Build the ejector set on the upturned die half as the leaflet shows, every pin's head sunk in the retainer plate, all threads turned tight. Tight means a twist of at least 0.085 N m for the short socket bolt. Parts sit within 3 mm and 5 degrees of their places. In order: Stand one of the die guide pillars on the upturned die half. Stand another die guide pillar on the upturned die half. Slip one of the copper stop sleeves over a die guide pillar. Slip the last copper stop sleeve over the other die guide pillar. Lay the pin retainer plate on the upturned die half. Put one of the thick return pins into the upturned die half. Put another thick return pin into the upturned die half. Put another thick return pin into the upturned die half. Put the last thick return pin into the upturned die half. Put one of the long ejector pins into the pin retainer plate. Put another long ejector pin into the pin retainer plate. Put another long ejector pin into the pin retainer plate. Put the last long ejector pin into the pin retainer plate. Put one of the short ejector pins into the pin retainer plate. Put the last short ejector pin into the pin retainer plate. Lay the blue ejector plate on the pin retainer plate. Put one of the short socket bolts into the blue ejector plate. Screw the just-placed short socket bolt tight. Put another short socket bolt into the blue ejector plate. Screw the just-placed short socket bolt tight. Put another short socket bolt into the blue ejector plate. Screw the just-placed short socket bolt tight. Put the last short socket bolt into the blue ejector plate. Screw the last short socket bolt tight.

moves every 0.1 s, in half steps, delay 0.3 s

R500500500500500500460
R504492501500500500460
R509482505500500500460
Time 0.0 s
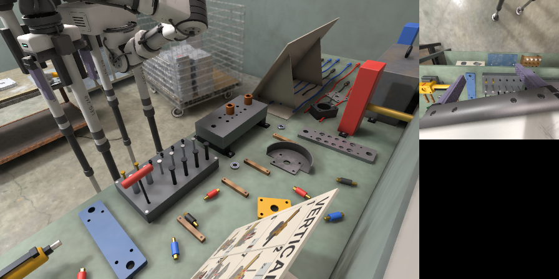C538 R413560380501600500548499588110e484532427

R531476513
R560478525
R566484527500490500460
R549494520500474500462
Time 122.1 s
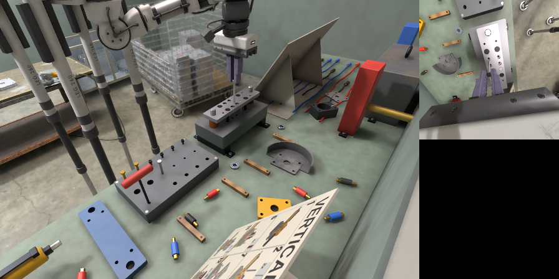C538 R514575410500600501427500568011e494527496

R497502497
R497504495
R495504493
R495504493
R495504496
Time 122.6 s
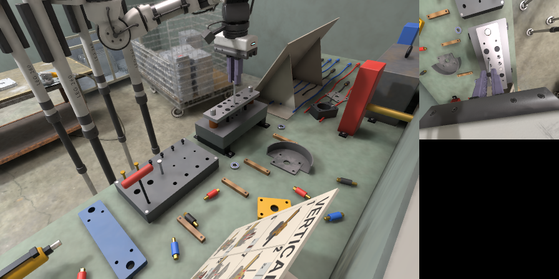C538 R513575409500600501427499568011e495528496

R497504497
R498508499
R500512500
R500514500
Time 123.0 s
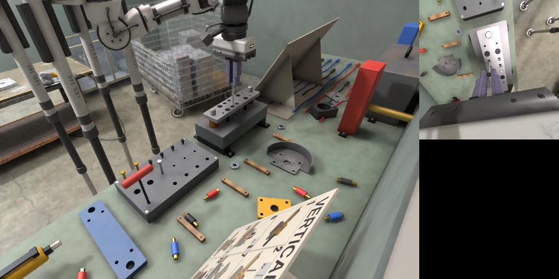C538 R513576408500600501427499568011e495528495

R500518500
R500528500
R500538500
R502542501
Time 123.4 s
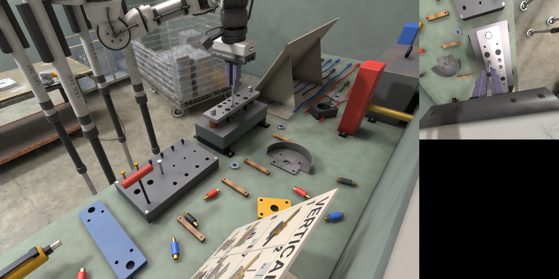C538 R513578408500600501427500568011e495529496

R502544501
R502544501
R500542500
R500530500
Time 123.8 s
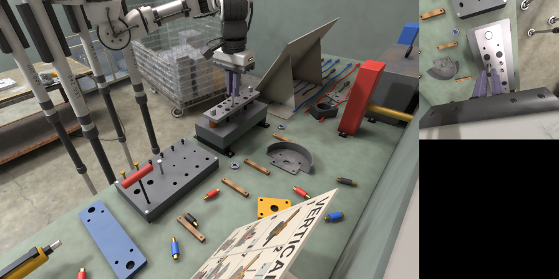C538 R513586408500600501427499568011e496533496

R500518500
R500508500
hold
hold
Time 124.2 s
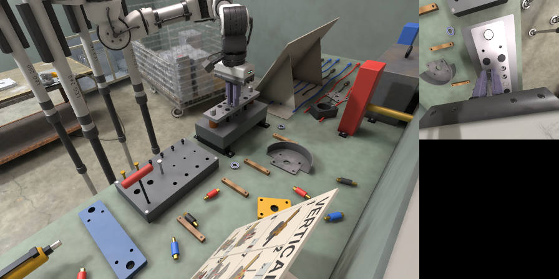C538 R513593408500600501427500568011e496536496

hold
R500500500500500500512
hold
hold
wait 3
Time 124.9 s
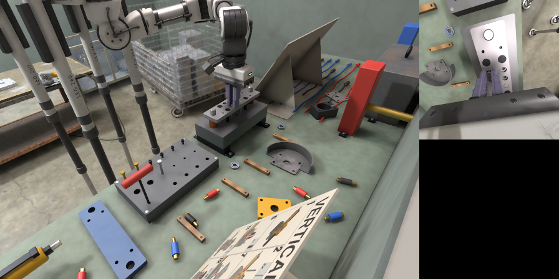C538 R513594408500600501427500568011e496536496

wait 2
R498488499
R492476494
R475466476
R455466457
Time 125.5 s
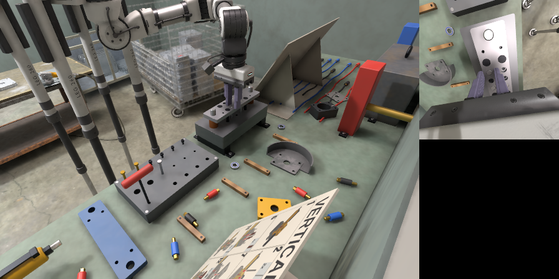C538 R513593408500600501427499568023e496536496

R438478440
R427492428
R423502424e516500422
R423506424
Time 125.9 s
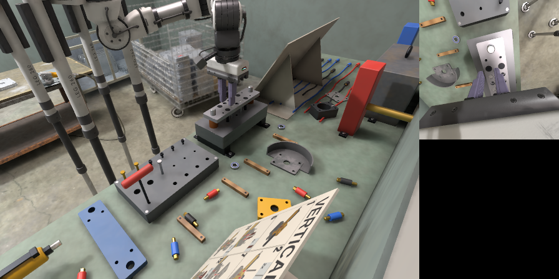C538 R505587401501600501427500568023e498532490

R424508425
R424510425
R423510424
R423510424
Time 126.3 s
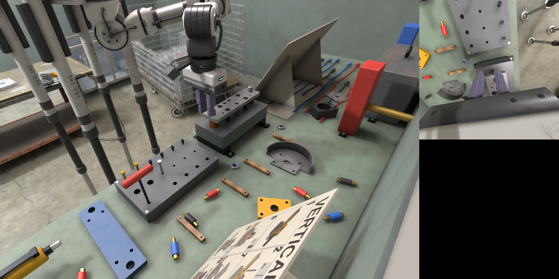C538 R487588383501600501427500568023e500532474

R426512424
R426516427
R435526434
R446536446
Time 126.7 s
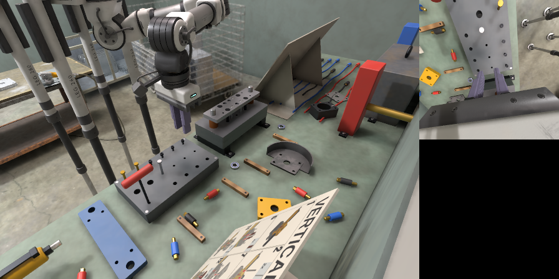C538 R474590369501600501427500568023e500531455

R468538467
R485530487
R497516497
hold
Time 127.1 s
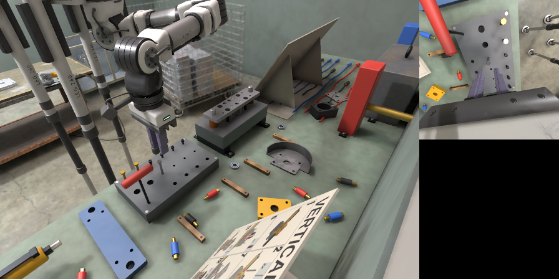C538 R463597358501600501427500568023e497534441

R500502500
hold
hold
R500510500
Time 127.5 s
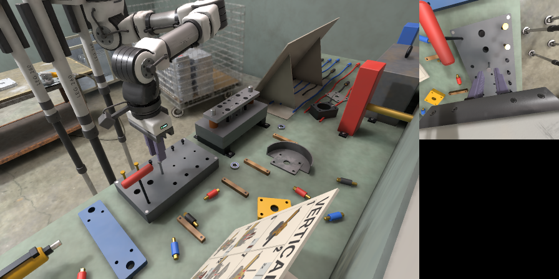C538 R462599358501600501427500568023e497535440

R500522500
R500526500
R501522498
R500514500
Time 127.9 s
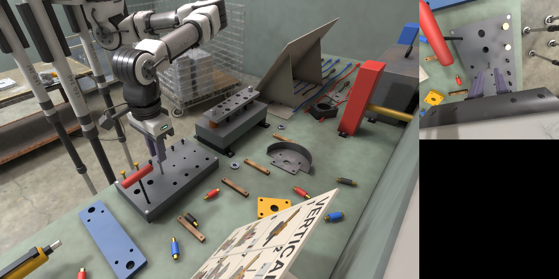C538 R462602358501600501427500568023e497536440

hold
hold
R500500500500500500485
hold
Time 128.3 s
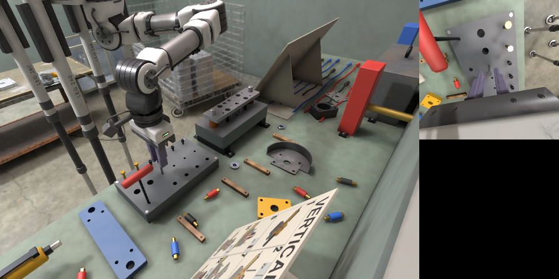C538 R462604358501600501427500568023e498537440

hold
hold
hold
hold
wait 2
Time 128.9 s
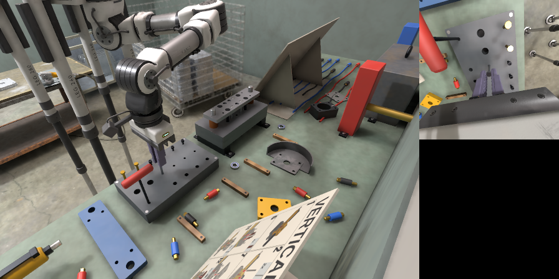C538 R462604358501600501427500568011e498537440

R500486500
R500468500
R502436501
R503412505
R507398519
R513398537e500456540
R522416563e507468566
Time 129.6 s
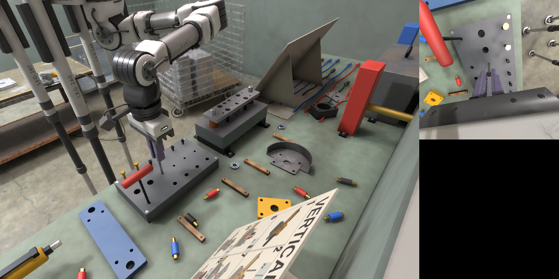C538 R463593358501600501427500568011e497531441

R531438587
R540464602
R544484606
R554494603
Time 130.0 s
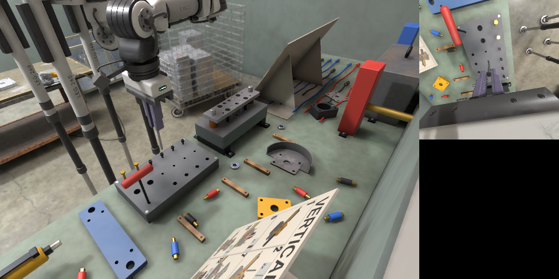C538 R467575370501600501427500568011e498524454

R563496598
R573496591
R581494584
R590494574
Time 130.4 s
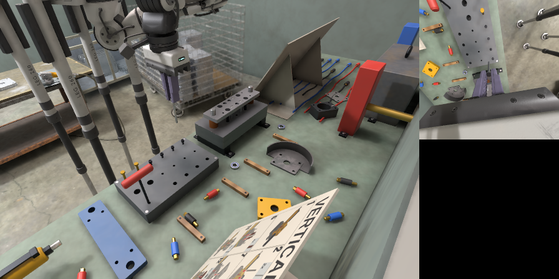C538 R477572391501600501427500568011e499525477

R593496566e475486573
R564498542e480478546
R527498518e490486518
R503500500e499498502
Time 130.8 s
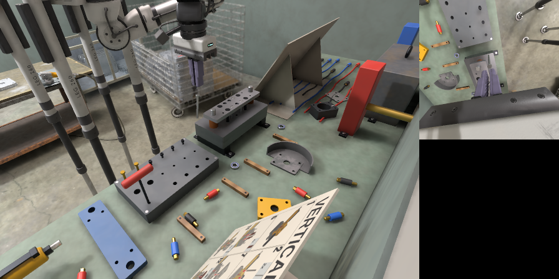C538 R492571405500600501427500568006e495527495

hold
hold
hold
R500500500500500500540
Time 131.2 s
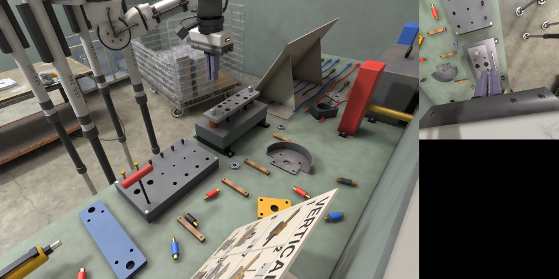C538 R498571409500600501427500568006e493525497

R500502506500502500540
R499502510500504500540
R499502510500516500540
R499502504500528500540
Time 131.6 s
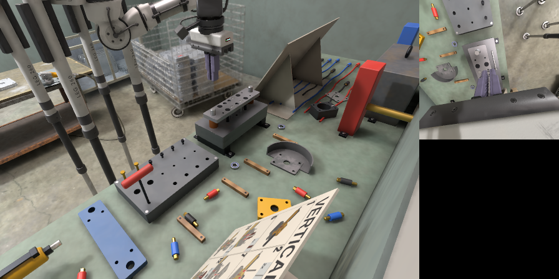C538 R498571409500600501427500568006e493525498

R500504503500536500540
R499504502500538500540
R500504503500540500536
R500504503500540500500e497496503
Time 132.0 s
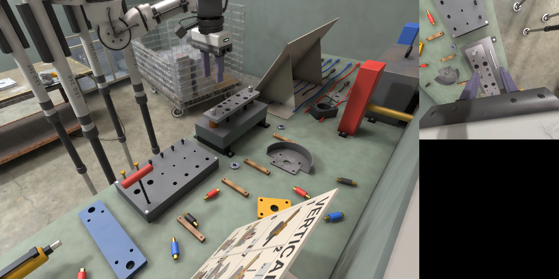C538 R498572411500600501439500580060e493527499

R500506503500540500500e492480506
R500504503500538500500
R500504503500538500500
R500506503500538500500
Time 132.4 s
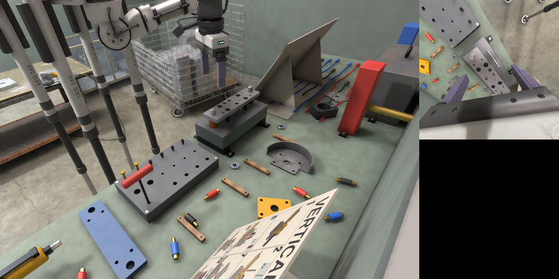C538 R498573411501600501467499595096e493527500

R499508504500540500500
R499506504500540500500
R500506506500538500500
R500506506500538500500
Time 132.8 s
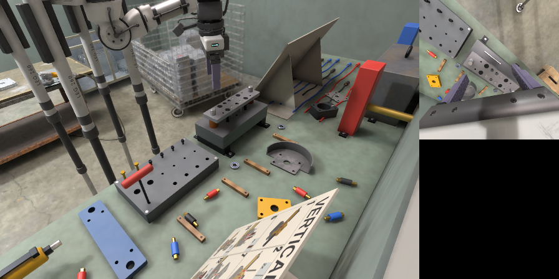C538 R498574412500600501495499600096e493529500

R499508504500538500500
R500508503500540500500e496492505
R500508503500540500500e492476506
R500506503501538498500e495482503
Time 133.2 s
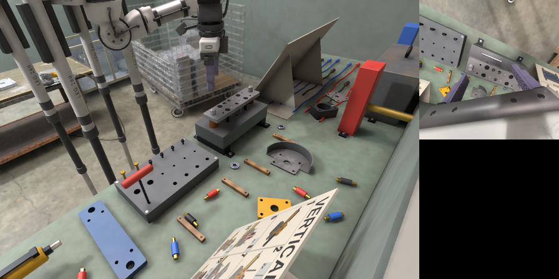C538 R498575413500600500522500598096e494533501

R499506504500538500500
R500508503500540500500
R500508503500540500500
R500514503500536500500
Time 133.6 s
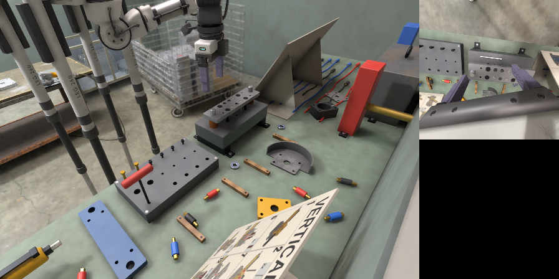C538 R498577413500600500548499588096e493530502

R499540507500526500500
R499564510500514500500
R499562507
R500544503
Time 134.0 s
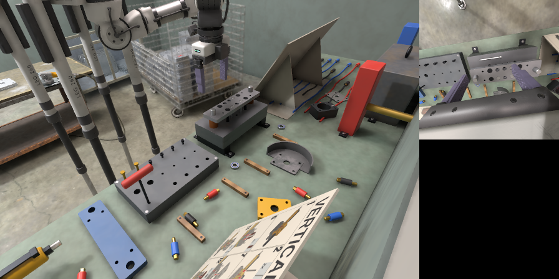C538 R498581414500600500565499576096e493535503

R500522500
R500508500
hold
hold
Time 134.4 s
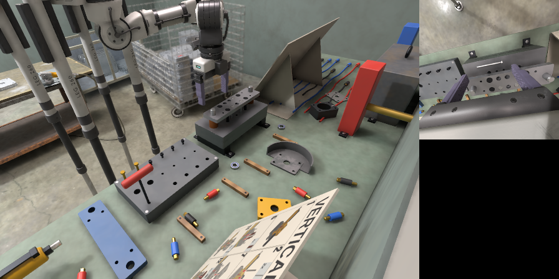C538 R498590415500600500567499574096e493540505

R500504500
R500510500
R500512500
R501514498
R501524498
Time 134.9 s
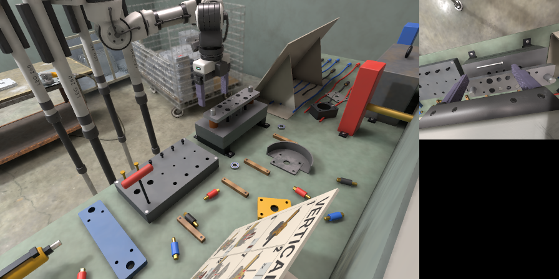C538 R498591415500600501567499574096e493540505

R501538498
R500544500
R502540501
R500530500
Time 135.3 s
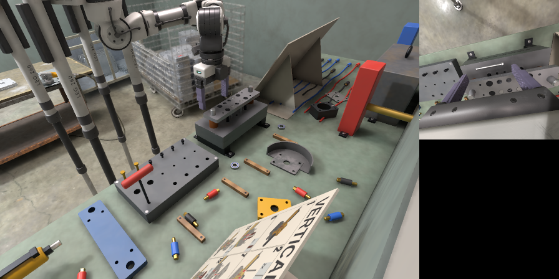C538 R498595415500600500567499574096e493543505

R500522500
R500514500
R500508500
R500504500
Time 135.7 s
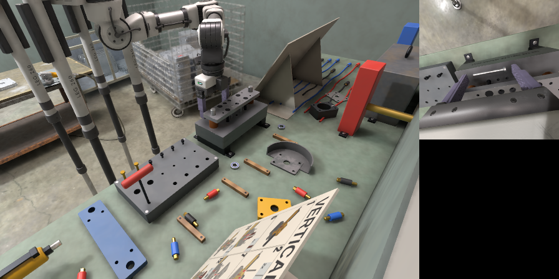C538 R498603415500600501567499574096e493546505

hold
hold
R500500500500500500474
hold
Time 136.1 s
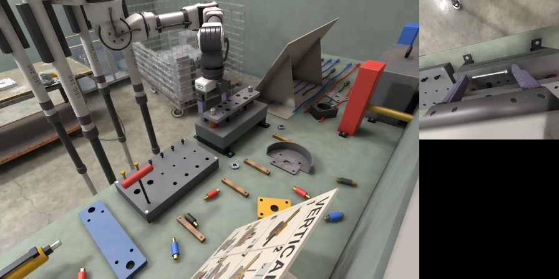C538 R498604415500600501567499574096e493546505

hold
hold
hold
hold
hold
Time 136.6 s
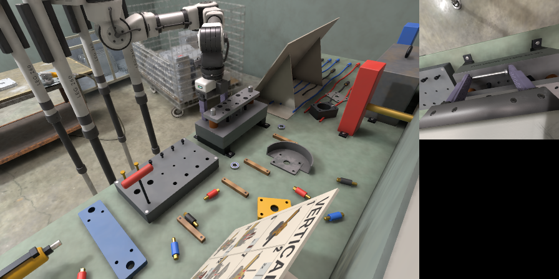C538 R498604415500600500567499574076e493546505

hold
R500486500
R498468499
R494438495
R482422487
R454436464
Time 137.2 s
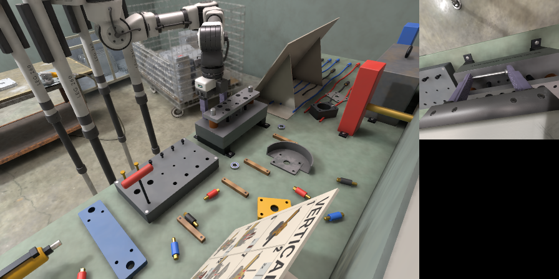C538 R498601415501600500567499574076e493545505

R427466441
R414490425
R417500419500502500500
R426504411
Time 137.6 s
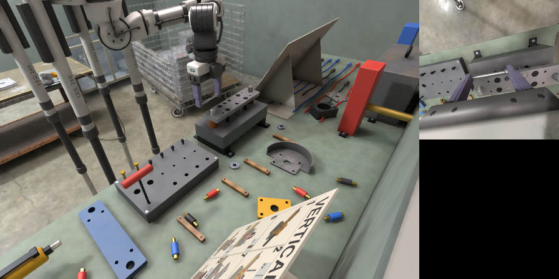C538 R490589408501600501567499574076e496538498

R438504400
R456504392
R470506388
R481520389500500500500
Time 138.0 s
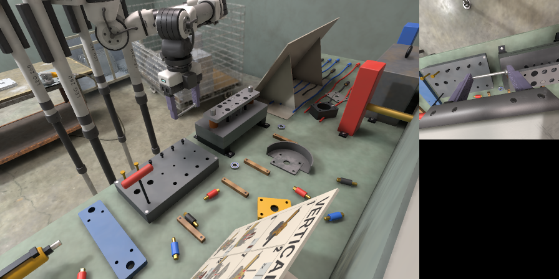C538 R473590387501600501568499574076e501535476

R487540397500502500500
R492566423
R497582451
R501572477
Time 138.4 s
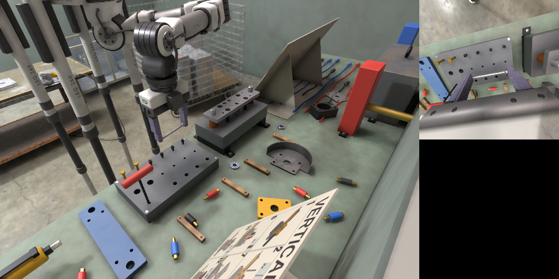C538 R470594368501600502568498573076e500536452

R501548493
R500522500
hold
R500500500
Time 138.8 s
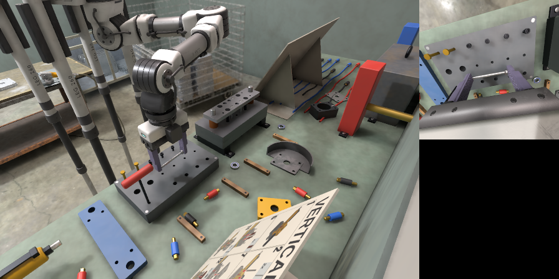C538 R469607361501600501568498573076e499543445

hold
R500502500
R500508500
R500516500
R498518499
R498516499
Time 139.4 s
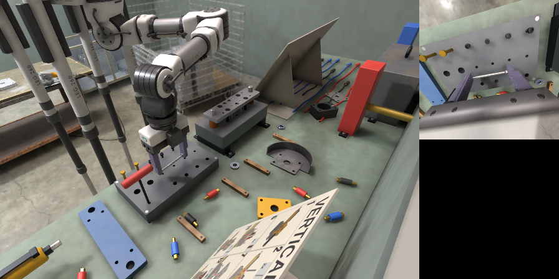C538 R469609361501600501568498573076e500543445

R500514500
R500514500
R500510500
R500508500
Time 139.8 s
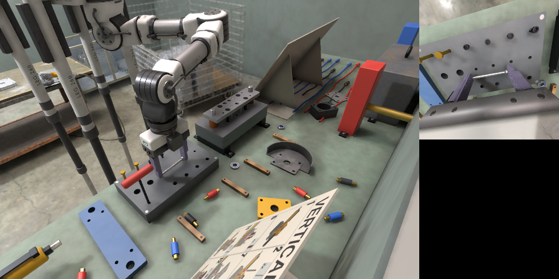C538 R469612361501600501568498573076e500545445

hold
hold
hold
R500500500500500500514
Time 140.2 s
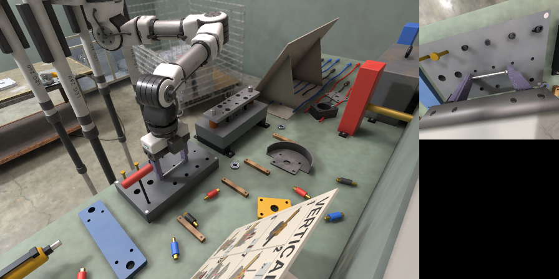C538 R469614361501600501568499573076e500546445

hold
hold
hold
hold
hold
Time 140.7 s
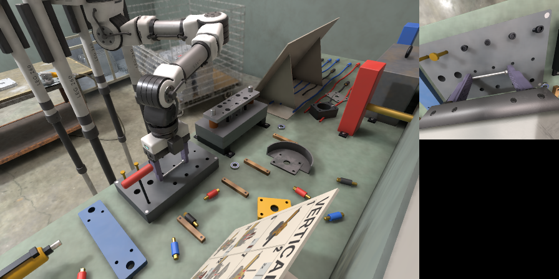C538 R469614361501600501568499573090e500546445

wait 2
R500486500
R502474501499498502460
R503464505499492504460
R506466508499486507460e504498520
R506476508500476513500
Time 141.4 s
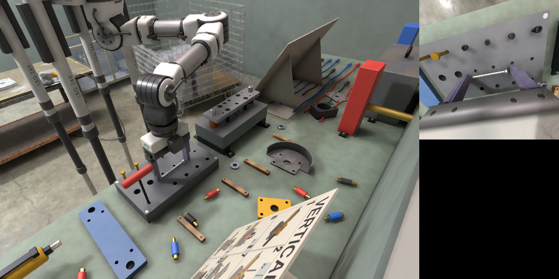C538 R469612361501600501568499573090e500545445

R503490505500470516460
R500496503499466517460
R500496503500466518463
R500496503500466518500
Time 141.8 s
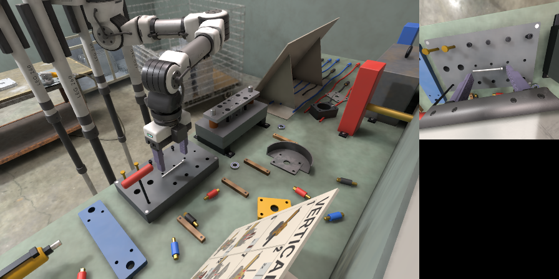C538 R470607363492600499554505584052e500545449

R502496504500466518500
R502496504499466517500
R502496504499466517500
R502496504499466517500
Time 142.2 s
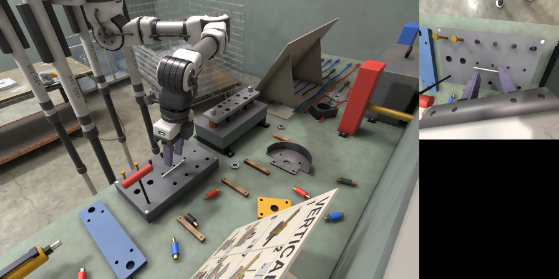C538 R470606363480598495530511595022e501549454

R503496503500466518500
R505496504500466518500
R505496504499466517500
R503496503499466517500
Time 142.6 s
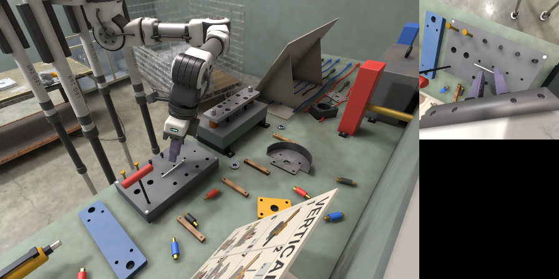C538 R471605364470595489505514599022e502552459

R503496503500468518500
R505496504500468518500
R505496504497466519500
R503496503497466519500
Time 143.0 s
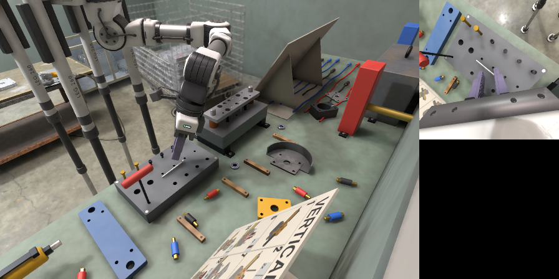C538 R471604365463591481483514598022e502556465

R504496501500466518500
R503498500500466518500
R503498500499466517500
R503498500499466517500
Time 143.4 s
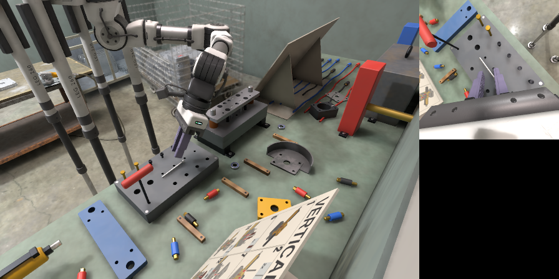C538 R472603365457585469456510589022e501560472

R503496500500466518500
R504498501499468517500
R506498500498472514500
R507506504499484510500
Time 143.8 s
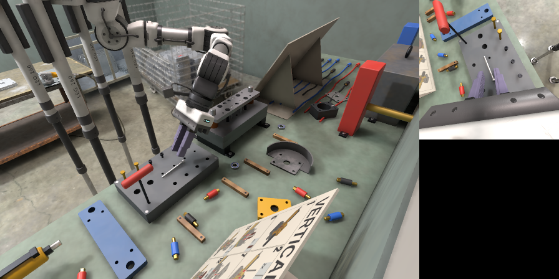C538 R472603365456580459437504577022e500564479

R509514508500494503500
R508514506
hold
hold
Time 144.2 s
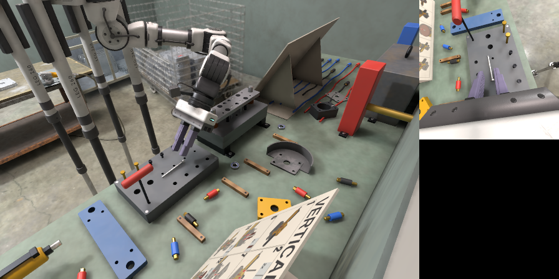C538 R474605366456577453427500568022e499566483

hold
R499508502
R499516502500498500500
R499524502
R498524499
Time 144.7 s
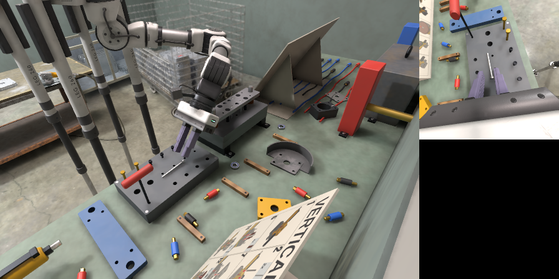C538 R474606366456577453427500569022e498567484

R500522500
R500520500
R500516500
R500512500
